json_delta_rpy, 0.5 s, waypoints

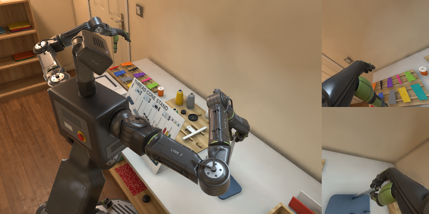R 372 -464 239, 1 0 -100, 63 -78 0, 6, tips 14 33 124, 24 55 125, 6 54 125, -10 43 56, -22 42 51. L 543 371 331, 26 0 -96, -96 1 -26, 96, tips 15 12 123, 21 -106 124, 4 -106 125, -13 -107 122, -28 -104 102. Base. Camera -447 -720 1008, 62 49 -61, 64 -77 2

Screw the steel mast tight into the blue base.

{"right": {"position": {"x": 0.4, "y": -0.7, "z": 0.1}, "rotation": {"roll": 0.3, "pitch": 0.5, "yaw": -10.5}, "grip": 0.00, "thumb": {"thumb_x": 1.7, "thumb_y": 11.9, "thumb_z": -3.0}, "index": {"index_x": -1.0, "index_y": -6.1, "index_z": -2.1}, "middle": {"middle_x": 0.0, "middle_y": -4.0, "middle_z": -2.0}, "ring": {"ring_x": -0.2, "ring_y": -0.3, "ring_z": 0.0}, "little": {"little_x": 0.6, "little_y": -0.4, "little_z": 0.2}}, "left": {"position": {"x": 0.3, "y": -0.1, "z": 0.0}}, "base": {"forward": 0.0, "left": -0.1, "turn_left": 0.0}}
